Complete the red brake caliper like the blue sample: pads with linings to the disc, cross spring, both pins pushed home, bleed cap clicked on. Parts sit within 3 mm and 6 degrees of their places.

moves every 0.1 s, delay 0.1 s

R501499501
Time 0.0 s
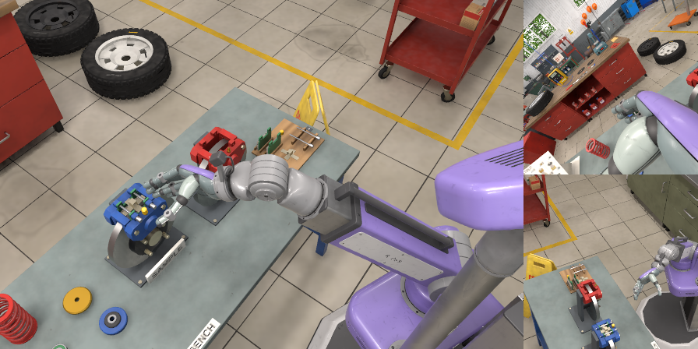C552 R446676371418531452460528587093t515490622i521603619m504605623r487605619l472601598e520671370

R501497501
R501491500e500491500
R501482500e499483499
R501475501e499476499
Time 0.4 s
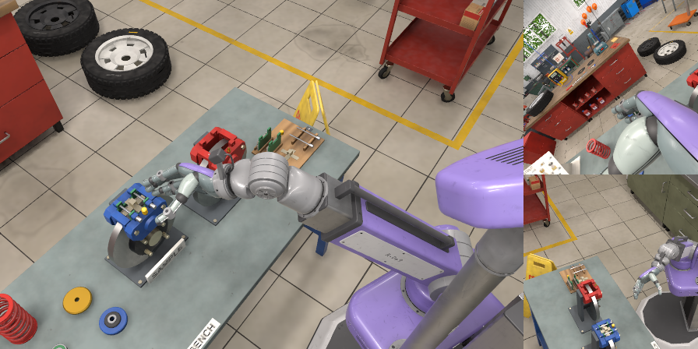C552 R446673371418532452460528587093t515490622i521603619m504605623r487605619l472601598e520669370

R501472501e499473500
R501472501e499473499
R501474500e499475500
R501475500e500476500
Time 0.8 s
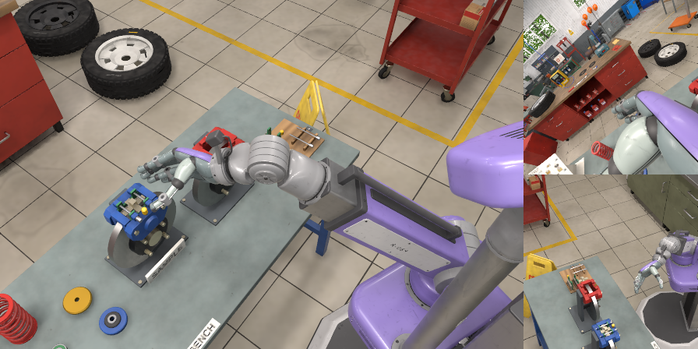C552 R446662371418532452460528587093t515490622i521603619m504605623r487605619l472601598e520658370

R501480500e499481499
R501483501e500483499
R501487501e500487499
hold
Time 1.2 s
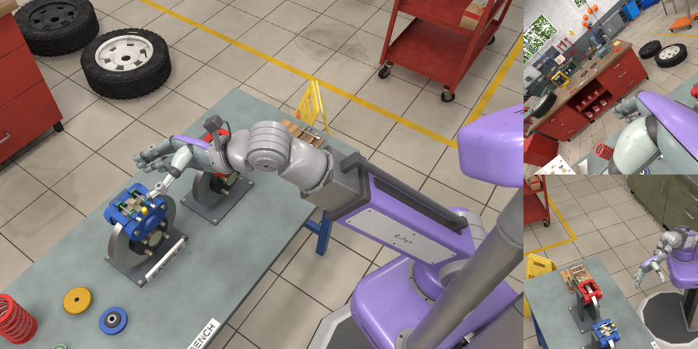C552 R446655371418532452460528587093t515490622i521603619m504605623r487605619l472601598e520650370

hold
hold
hold
hold
hold
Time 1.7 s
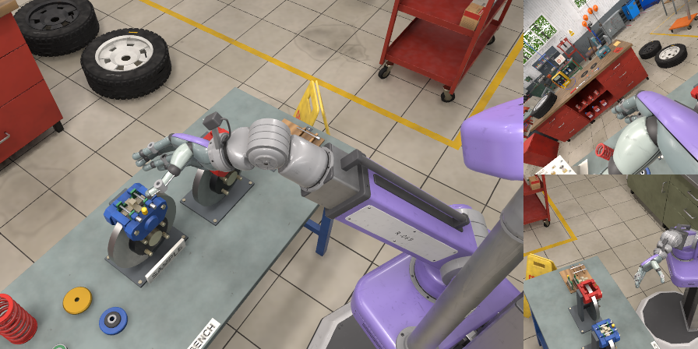C552 R446653371418532452460528587093t515490622i521603619m504605623r487605619l472601598e520648370

B501496500
B504488500
B508477500
B512466500
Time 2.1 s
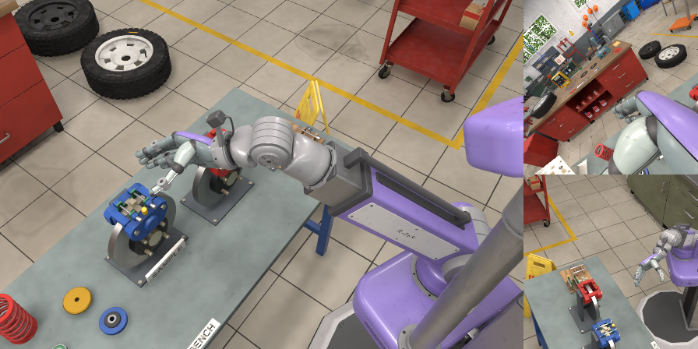C552 R448653374418532452460528587093t515490622i521603619m504605623r487605619l472601598e522648372

B516456500
B518449501
B520443501
B521440500
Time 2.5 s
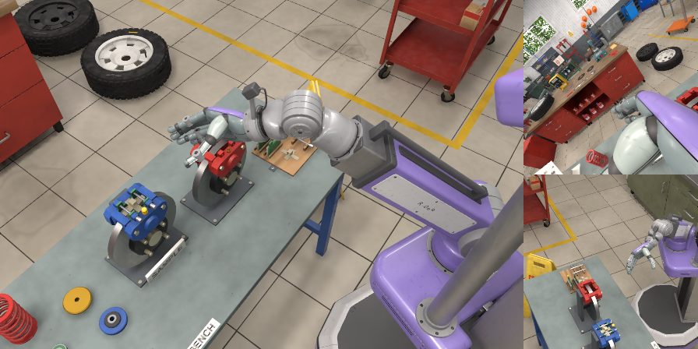C552 R462653390418531452460528587093t515490622i521603619m504605623r487605619l472601598e534648387

B522438500
B521440500
B520442501
B518447501
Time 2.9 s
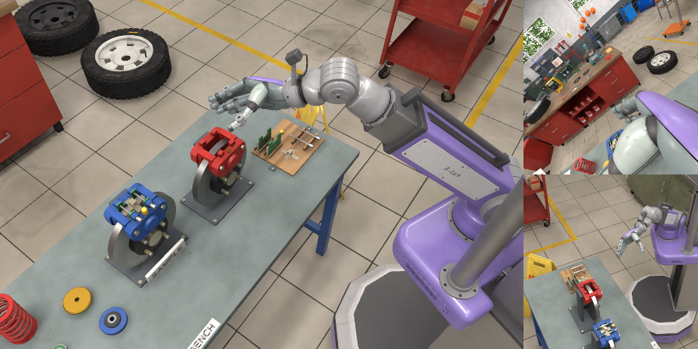C552 R480653411418532452460528587093t515490622i521603619m504605623r487605619l472601598e552648408

B515455500
B513463500
B509473500
B505485500
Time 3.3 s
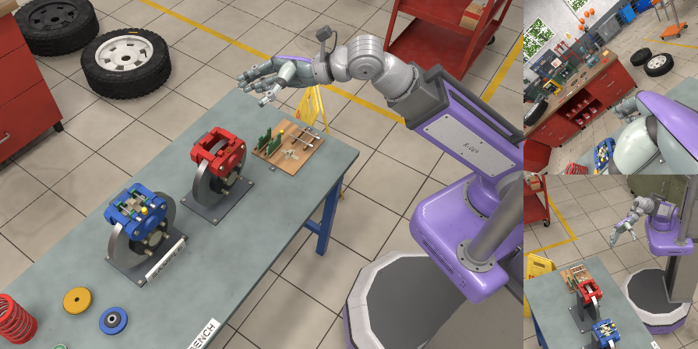C552 R493653426418531452459528587093t515490622i521603619m504605623r487605619l472601598e566648424

hold
hold
hold
hold
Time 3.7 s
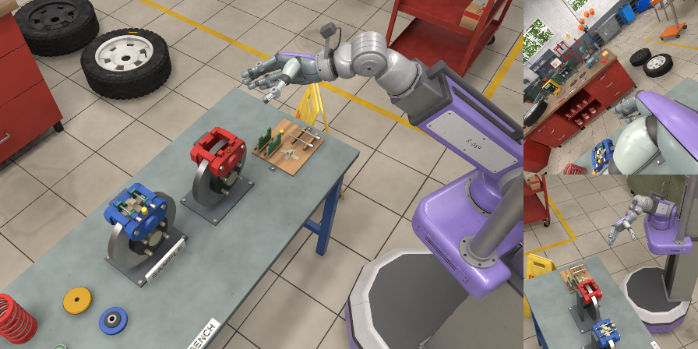C552 R494653428418532452460528587093t515490622i521603619m504605623r487605619l472602598e568648427

hold
R502499501
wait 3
Ri498500500m500490501r500496501
Ri497500500m500468497r500473503l501488505
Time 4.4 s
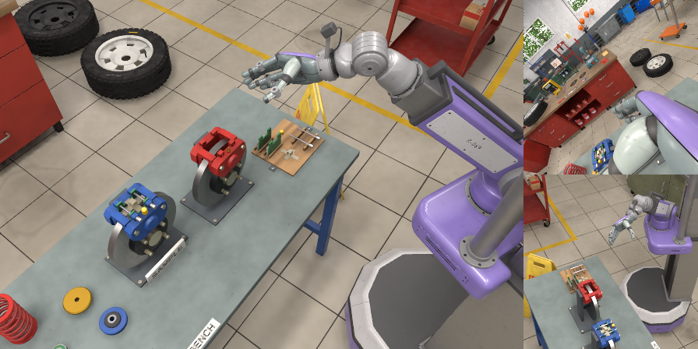C552 R494653428418532452459528587093t515490622i521603619m504605623r487605620l472602598e568648427

Ri495500500m501444480r501446490l504462505
Rm502449469r503439468l508441489
Rm501469474r504457458l508448470
Rm501489486r502482473
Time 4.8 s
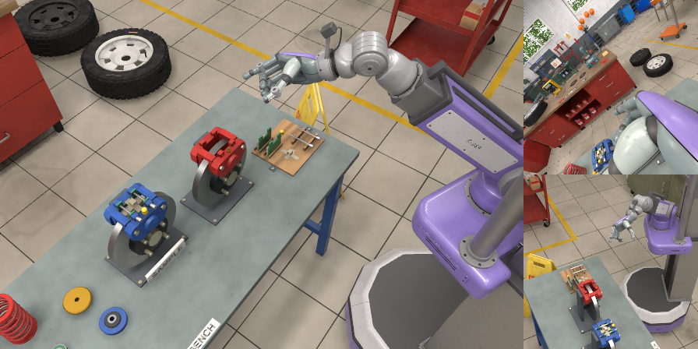C552 R494653428418532452460528587069t515490622i516603619m505545600r489542601l477550598e568648427

Rm501495492l503491484
Rm501496493r500499497
R502503503501501499500t500503500i500498501r501498495l502499495
R503513510502503495500t500503501
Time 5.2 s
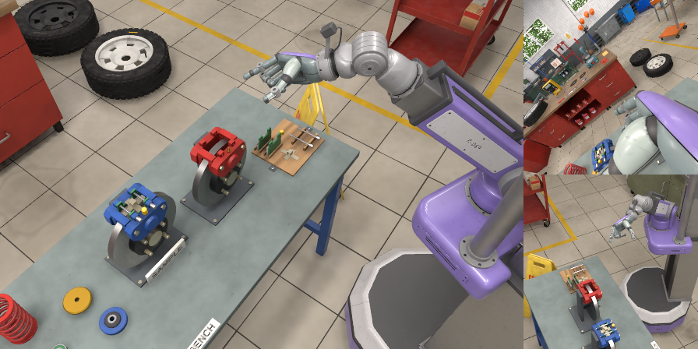C552 R494653428418532452460528587065t515490622i516603619m506537588r491533582l481533575e568648427

R504524518504506491500t500518502i500484503m500499497r500498496l502499496
R505533526506508488500t500502500i500499501m499500500r500500499l501500499
R506540530507509485500t500507501i500493502m499500500r500500498
R507544532506510483500t500495498i500504499m500501501r500501500
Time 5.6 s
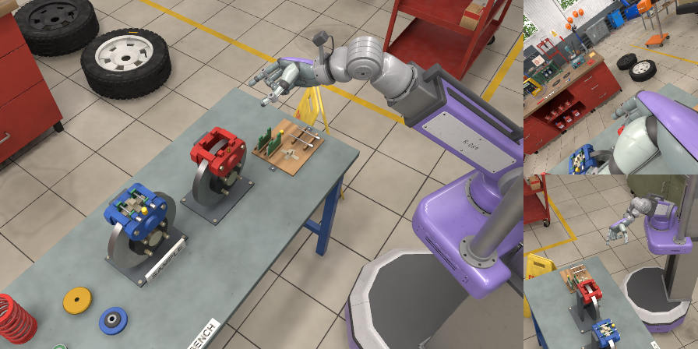C552 R496665436420546462471527592051t515499623i516596621m506536586r491531578l482532570e567651428

R506544532506511482500t500496499i500503499
R506545533506511482500
R506545533505511482500
R506544533504511482500
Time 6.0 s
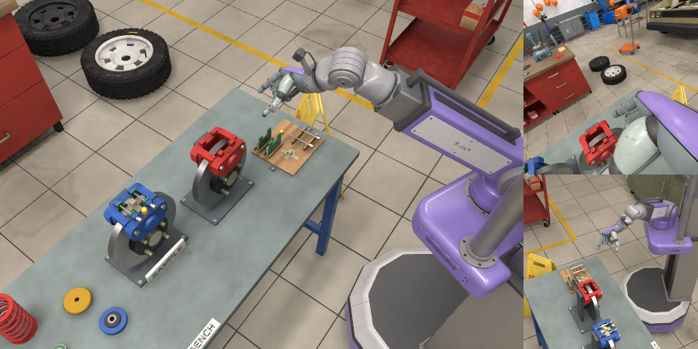C552 R498685450429567477491523597057t515496622i516598620m506537587r491532579l482532570e562659432

R505545533503511481500
R505544533503511482500
R505545533502511482500
R505545533501510481500
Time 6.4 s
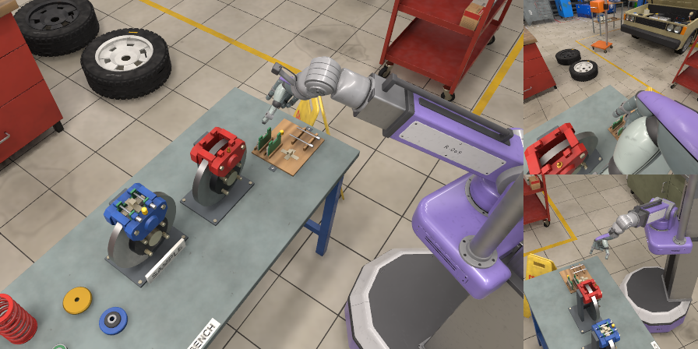C552 R501704464445583490511519598058t515495622i516599620m506537587r491532579l482532570e553668437

R504545533500510481500
R504545533500510482500
R505545533500511482500
R505545534499511481500
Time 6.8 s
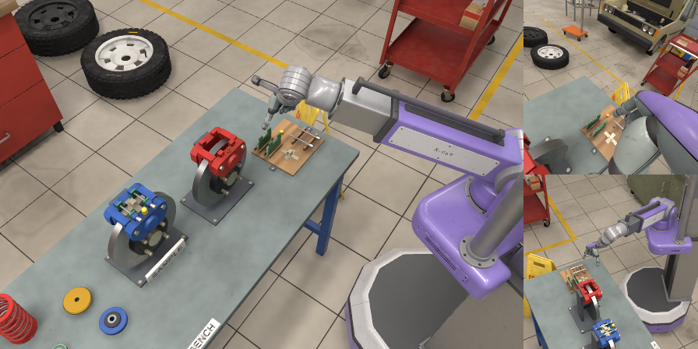C552 R503724478468595496529514595058t515495622i516599620m506537587r491532579l482532570e540679446

R505545534498510482500
R504546534497510482500
R504546534496510482500
R504546534495510483500
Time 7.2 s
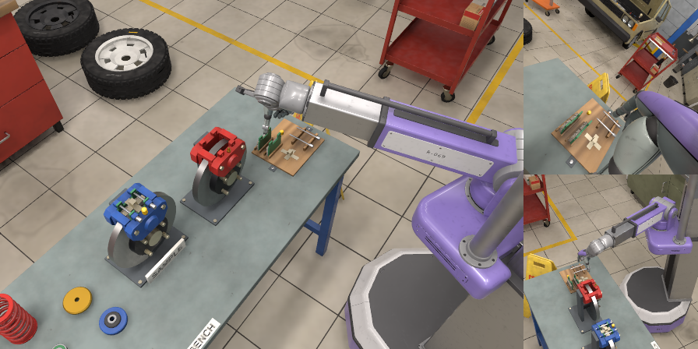C552 R505744492493600496546507589058t515495622i516599620m506537587r491532579l482532570e526693459

R505546532495510484500
R504546528496509486500
R503543521497506490500
R502535511498503495500
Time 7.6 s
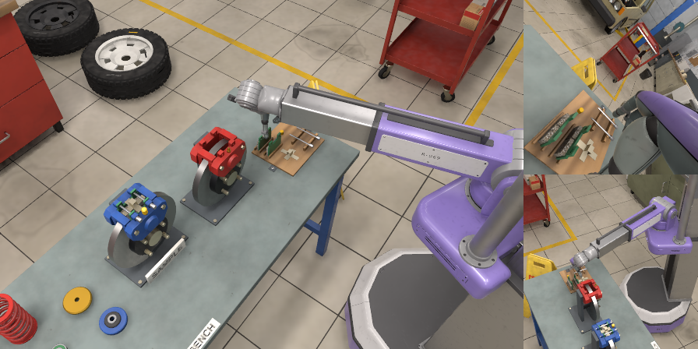C552 R507764505514598488558501581058t515495622i516599620m506537587r491532579l482532570e512711475

R502522503
R502510500
hold
hold
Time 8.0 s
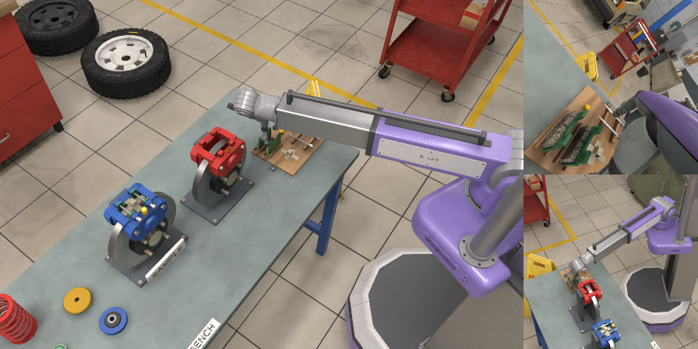C552 R508773506517598487560501580058t515495622i516599620m506537587r491532579l482532570e510721479

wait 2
R501498500
hold
R502498500
hold
R501498500
hold
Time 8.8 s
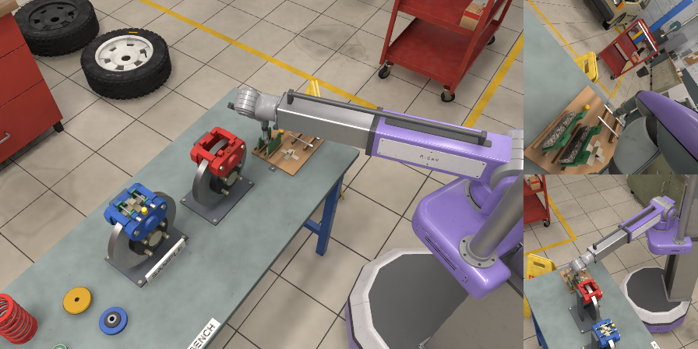C552 R508772506516598487560501580058t515495622i516599620m506537587r491532579l482532570e510721479

R501499500i499499500
R500507499t500503500i499496501
R499517498t500504500i500497501
R499522498
R500521499t500504500i500498501
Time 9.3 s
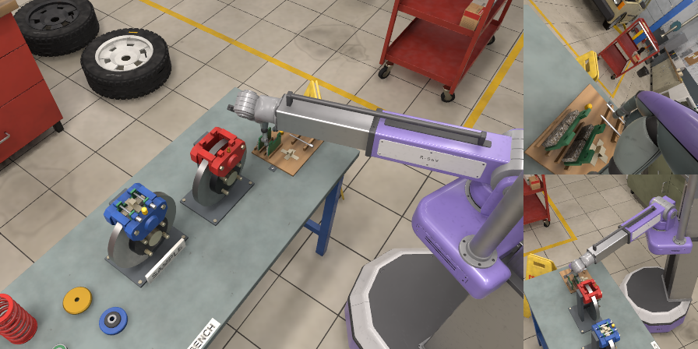C552 R508775506516598487560501580054t515497622i515596621m506537587r491532579l482532570e509723479

R501513500t500509501i500491502m500499499r500499498
Rt500499500i500499500m500499500r500500499
Rt500499500
Rt500498499m500500501
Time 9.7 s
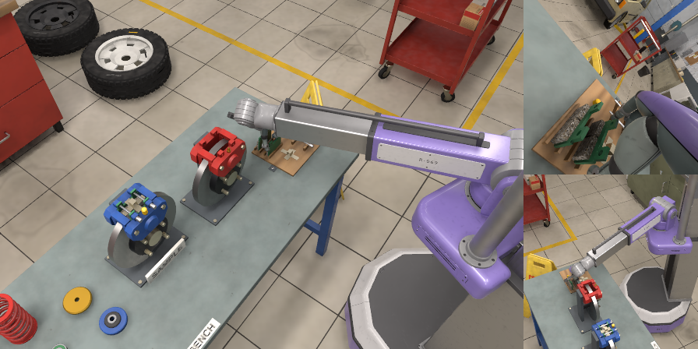C552 R507782506517598487560501580045t515503623i515590622m506536586r492531578l482532570e509729479

Ri500501500
Ri500497501
Rt500503499i500495498
Rt500504498i500495497
Rt500504497i500495493
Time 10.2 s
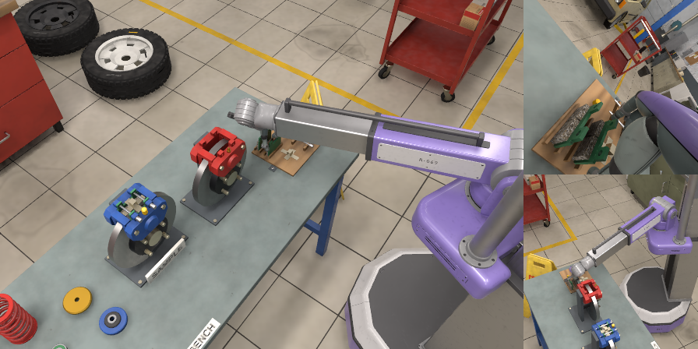C552 R507782506516598487560501580046t515502622i515591622m506536587r492532578l482532570e509729479

Rt500504496i500496493
Rt500504494i500496493
Rt500503495i500499499
Rt500503496
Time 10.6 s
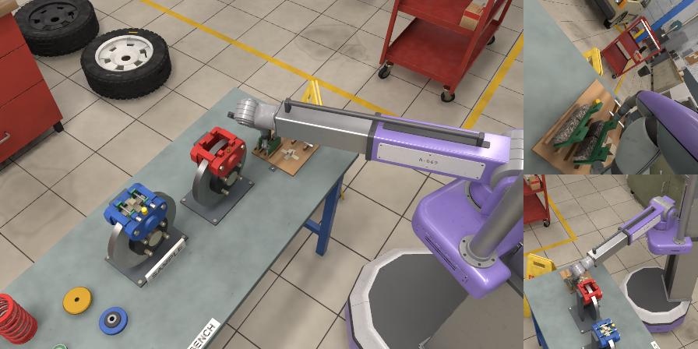C552 R508782506516598487560501580038t515508617i515585613m506536587r492532578l482532570e509729479

Rt500504500i500495500m500500499r500499499
Rt500508501i501489498m500499496r500499496l501499497
Rt500511501i501487498m500498496l501499496
Rm500498496r500499496l502499496
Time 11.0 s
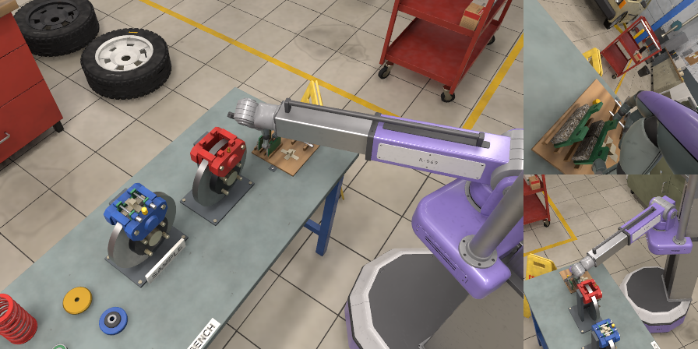C552 R507782506517598487560501580036t515509615i515584613m506536586r492531577l482532569e509729479

Rt501512499i501489498m500498496r500499496l502500496
Rm500498496r500499496l501500496
Rm500499496r500499496l501499496
Rm501499496r500499496l501499496
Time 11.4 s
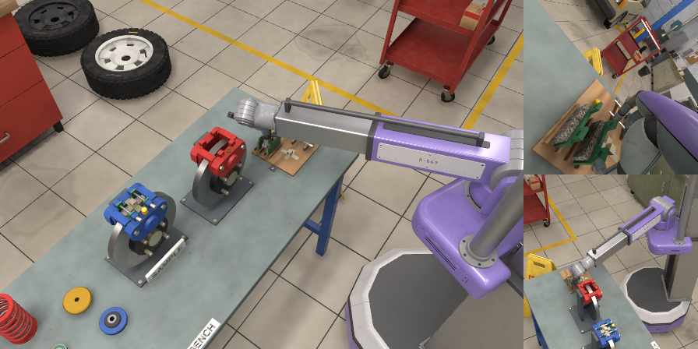C552 R507782506516598487560501580033t515510615i515583613m506533580r492530572l483531563e509729479

Rm501499496r500499496l501500496
R501498500m500499496r500499496
R501489500m500499496r500499496
R501476500501499500500m500500497r500500496l500500499
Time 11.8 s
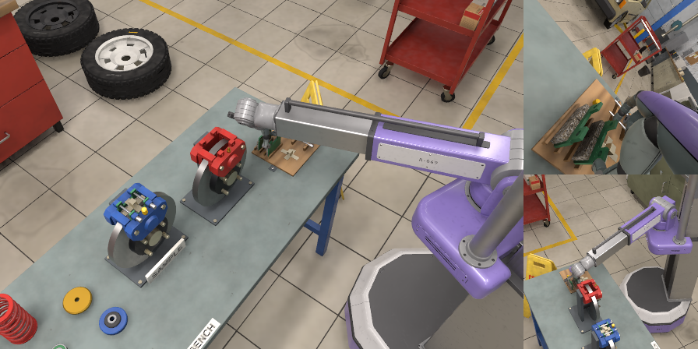C552 R507781506516598487560501580033t515510615i515583613m507532574r492529568l484531558e509728479

R499462498501494500500
R496452495500488500500m500501498r500500497
R492453490500480500500
R489462488500473500500
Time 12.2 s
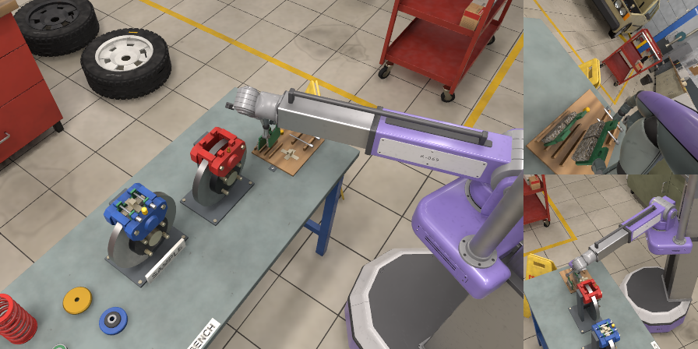C552 R506765505518598489550501587033t515510615i515583613m507532571r492528565l483531557e510717476

R488469486500469500500
R488470486500468500500
R488472486500469501500
R488472487500469501500
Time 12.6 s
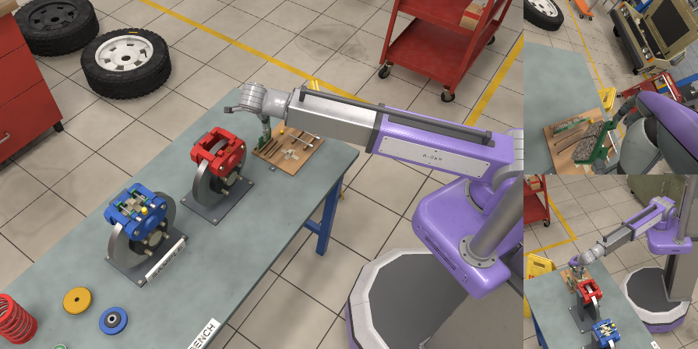C552 R501753499521598498508501600033t515510615i515583613m507532571r492528565l483531557e515705466

R488472487500469501500
R488472486500469501500
R489472486500469501500
R489472487500468501500
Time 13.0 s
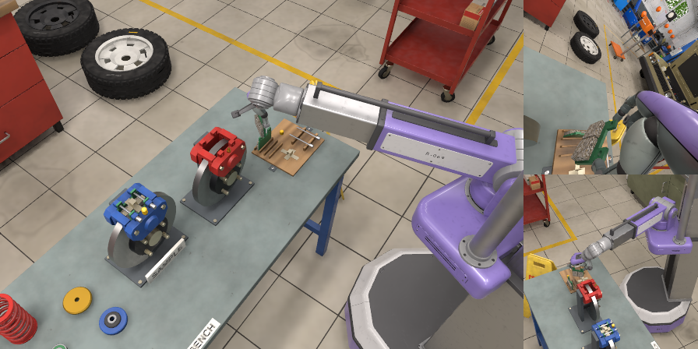C552 R495741494520598507464501593033t515510615i515583613m507532571r492528565l483531557e522696460

R489472487500469501500
R489472487500469501500
R489472487499469501500
R489474487499469501500
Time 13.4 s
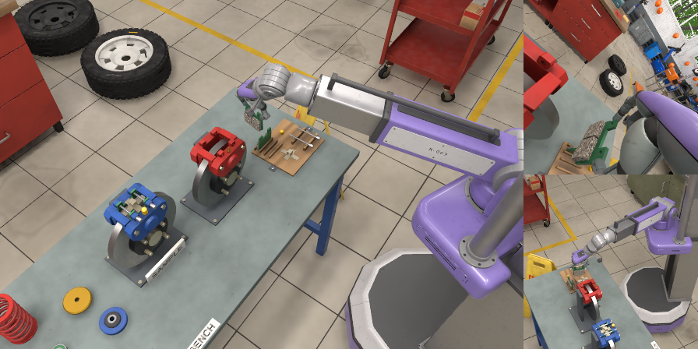C552 R490730489515598516427500568033t515510615i515583613m507532571r492528565l483531557e529686458

R488475486499469501500
R487476486499469500500
R487477486499468500500
R487478486499468501500
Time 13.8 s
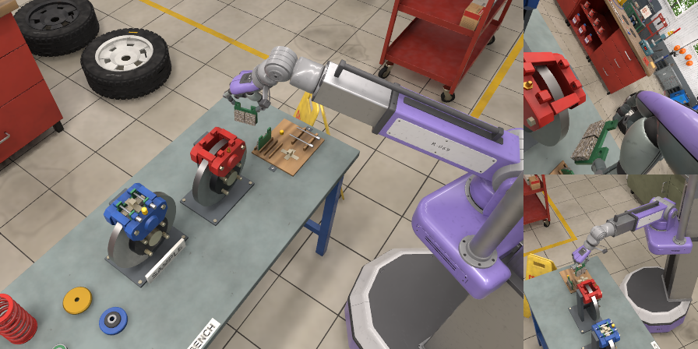C552 R484721483507598520404501529033t515510615i515583613m507532571r492528565l483531557e532678461

R486481485499469501500
R485483484499469501500
R484486483499468500500
R483490483499468500500
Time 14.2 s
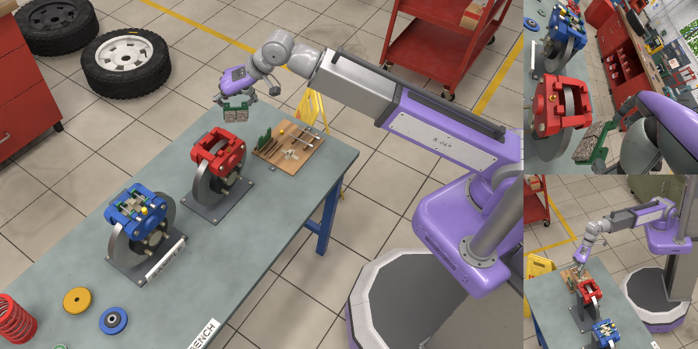C552 R477713477497598522401501484033t515510615i515583613m507532571r492528565l483531557e530671465

R481495482498469500500
R480499480498469500500
R480502479499469500500
R480503480499470500500t499511499m500500499r500501498
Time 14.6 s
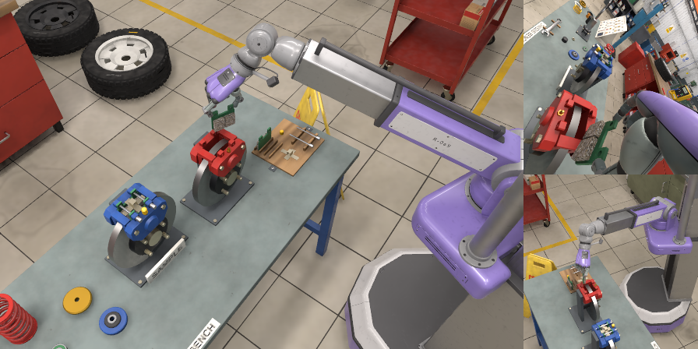C552 R469712468489598518418501443033t515510615i515583613m507532571r492528565l483531557e520669470

R484502484499476500500
R489501489498484500500
R495500494498491500500
hold
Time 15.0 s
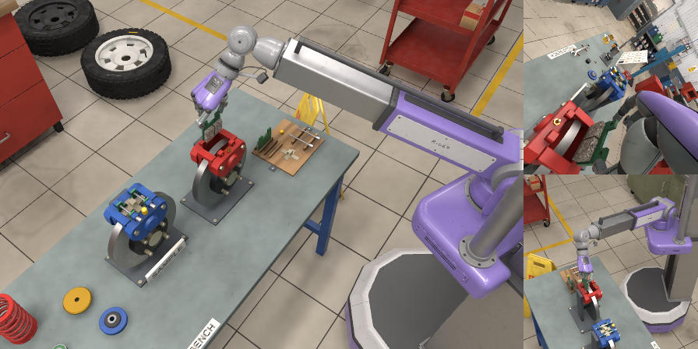C552 R462713462483598514439501421033t514510615i515583613m507532570r493529564l483531557e509670472

R501499499500499500500
hold
Rt501512499r499500498
hold
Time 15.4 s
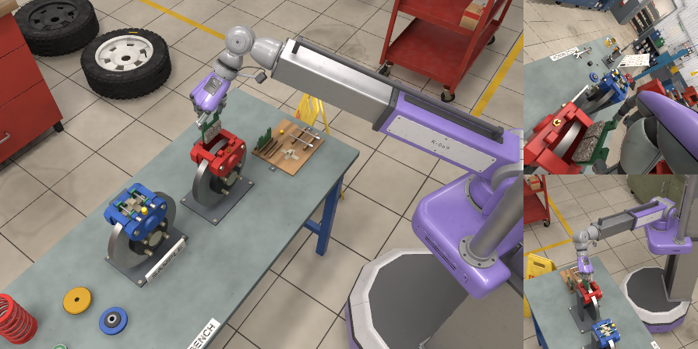C552 R462714462483598513441501419033t514510615i515583613m507532570r493529564l483531557e507670472

hold
hold
R501501499500501500500
R501503498501502499500
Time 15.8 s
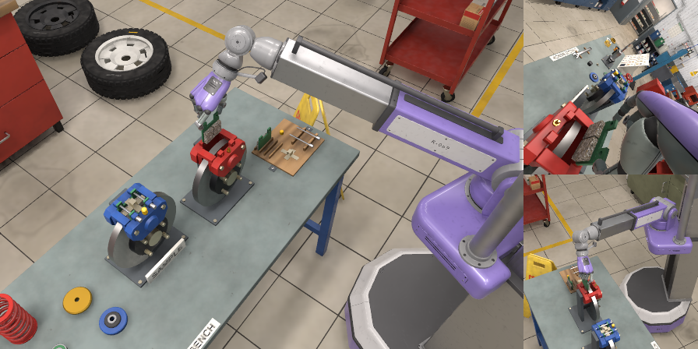C552 R462714462483598513441501420033t514510615i515583613m507532570r492529564l483531557e507670472

R501504498
R501504498
R502504499
R502504500
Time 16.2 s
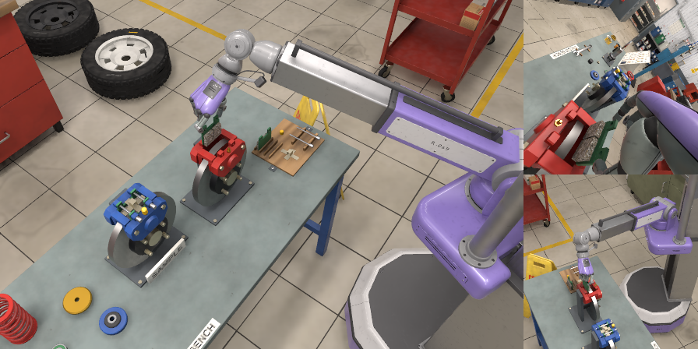C552 R462716461485598514439502421033t514510615i515583613m507532570r492529564l483531557e507672471

R501504500
R500504500t502512499i501489498
R500504501
R500504501
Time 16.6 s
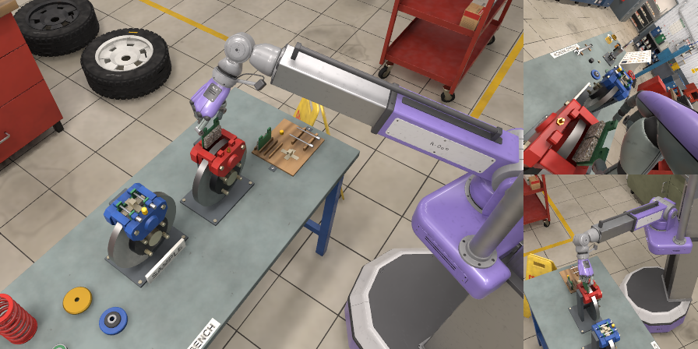C552 R462719461485598514439502421033t515510615i515583613m507532570r492529564l483531557e507674471

R499503501
R499503501
R500504501
R501504500
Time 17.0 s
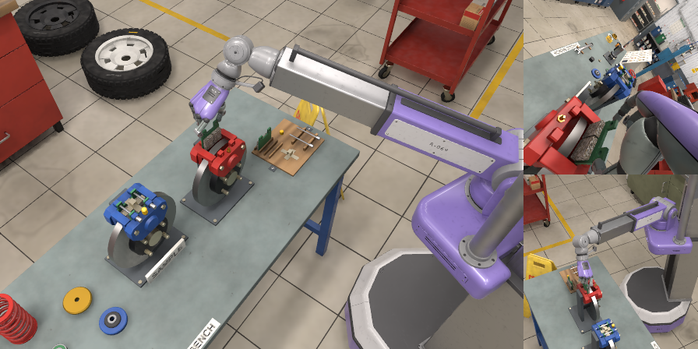C552 R461721462485598514439502421033t516510615i515583613m507532570r492529564l483531557e506676472

R501504500
R501504500
R501504500
R502504500
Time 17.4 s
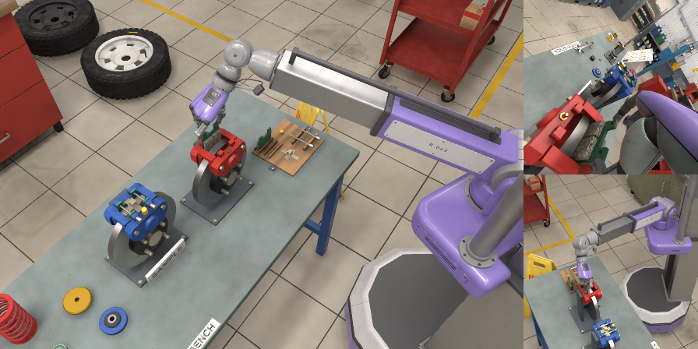C552 R461724462485598514439502421033t516510615i515583613m507532570r492529564l483531557e506678472

R502504500
R501504500
R501504499
R501504499
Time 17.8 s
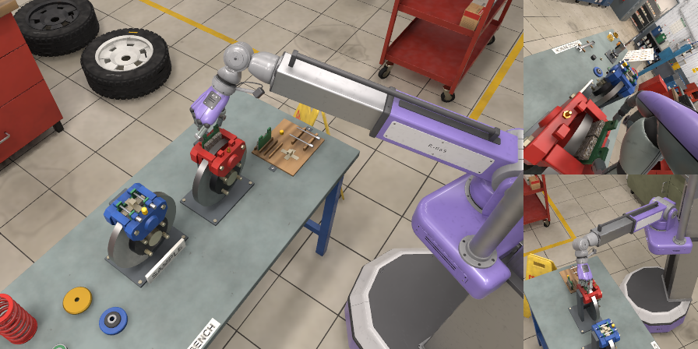C552 R461726462485598514439502421033t516510615i515583613m507532570r492529564l483531557e506680472

R502504500
R501504500
R501504500
R501504500
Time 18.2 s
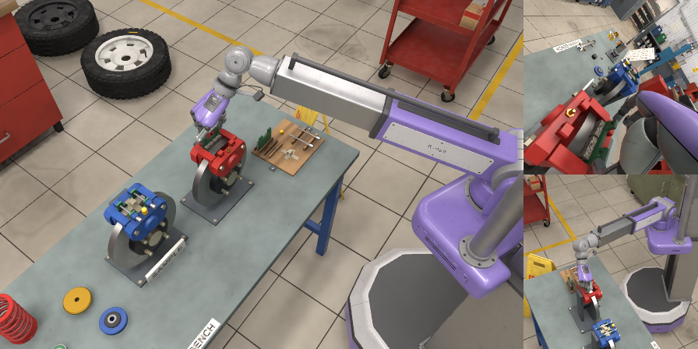C552 R461729462485598514439502421033t516510615i515583613m507532570r492529564l483531557e506682472

R502504500
R502504499
R501503499
hold
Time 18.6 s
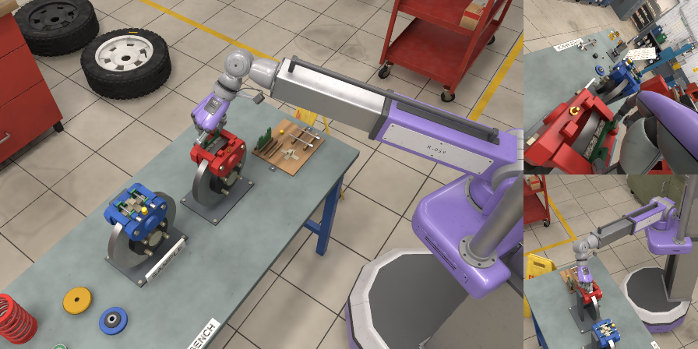C552 R461731462485598514439502421033t516510615i515583613m507532570r492529564l483531557e507684472

hold
hold
Rt500506500i501494499r500500499
R502497500t500501500i500499500r500500499l500501500
R502495500t500500501i500501501r499500500l499500500
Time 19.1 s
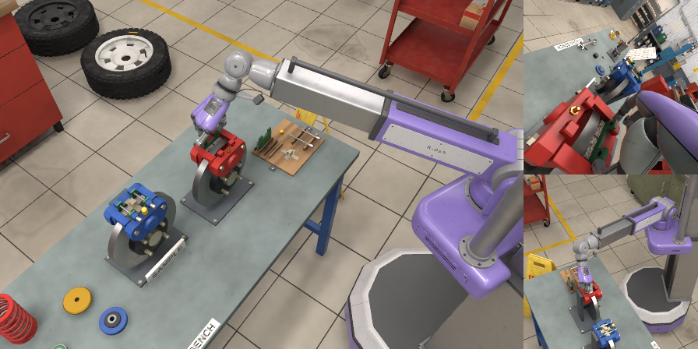C552 R461731462485598514439502421034t515509616i515584613m507532570r492529564l483531557e506685472

R501493500t500499502i500501502r499500500l500499500
R501490500t500499503i500500503r501500500l501500500
R502487501t500499503i500501503r501500500l501500500
R507479506501500501500t500497505i500504507m500501506r500500503l500501504
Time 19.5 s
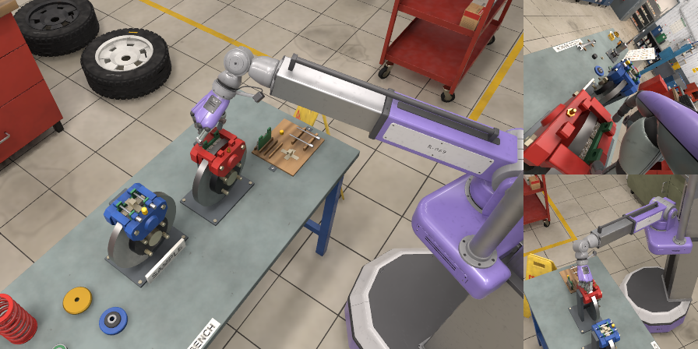C552 R461728462484598514439502421036t515507618i515585615m507532570r492529565l483530556e506683472

R513475514502500502500t500493503i500508505m500502509l500500505
R522485526503500504500t501490502i500510502m500502509r499502509l500501509
R530501537504500506500t502490500i501509499m499503509l500500505
R533512541505500507500t501494500m499502507r500500505l500500506
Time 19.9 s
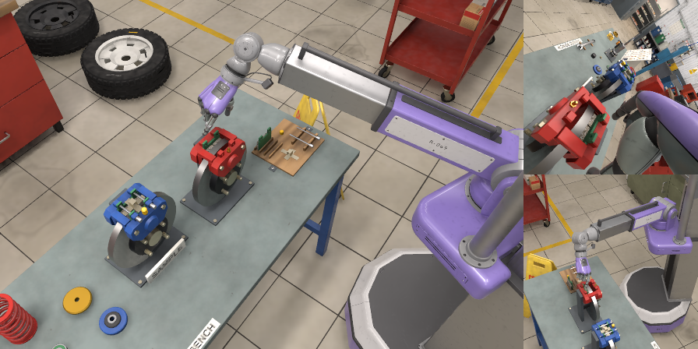C552 R467722470480597517439502421051t516499622i515595621m507534579r492530572l482531563e512677476

R533518540505500507500t499498500m499502506r500501503l500500505
R533523539505499507500m500501503r500501503l500502505
R531526537505499507500l500502504
R529530535505500507500r500500501l500501502
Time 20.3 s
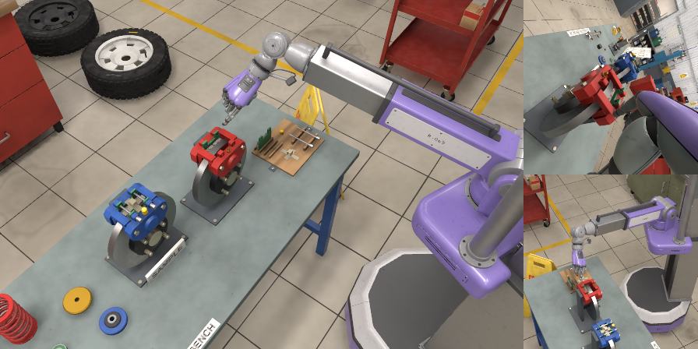C552 R480730487470593523440501420057t515495622i516599620m506536586r492531577l482532569e529685487

R528535533505500507500
R525538529505500506500
R524541527505500506500
R522542526505500506500
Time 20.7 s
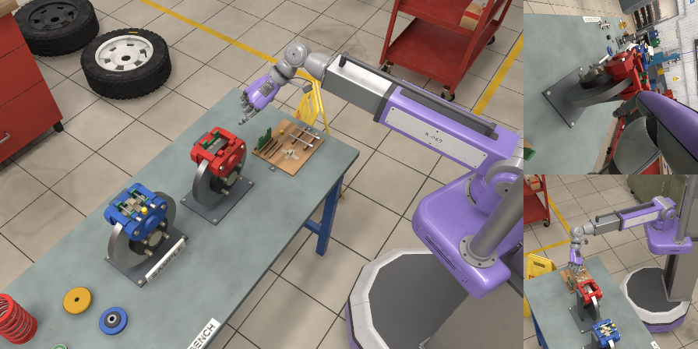C552 R490745500461587529440500420057t515495622i516599620m506536586r492531578l482532570e543699495

R522543525505500506500
R519543522504499505500
R515542517503499504500
R509534509502500503500
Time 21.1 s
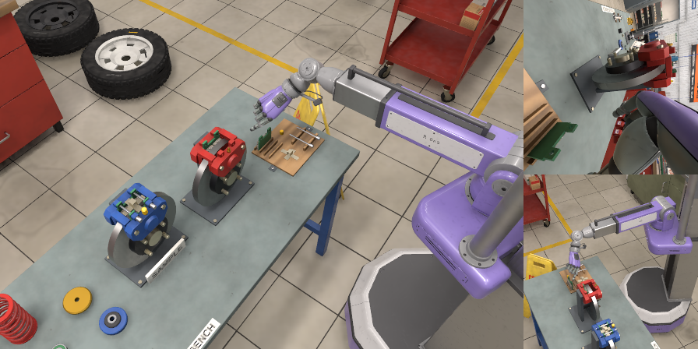C552 R497764511454582533441499419057t515495622i516599620m506536586r492531578l482532570e554717502

R504524503
R502512500
hold
hold
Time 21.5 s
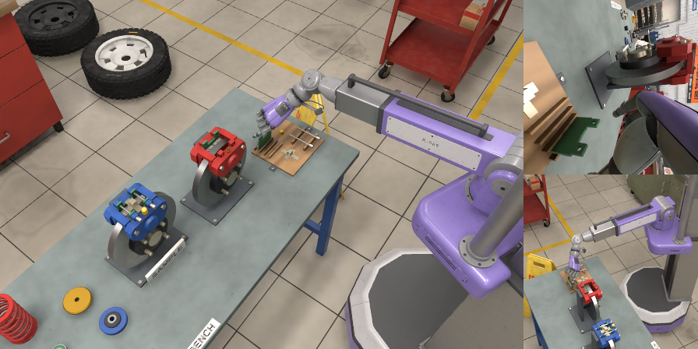C552 R499773512452581535441499420057t515495622i516599620m506536586r492531578l482532570e556727503

hold
hold
R500508499t500503500i500497501
R500518499t500505500i500496501
R501521500i500496501
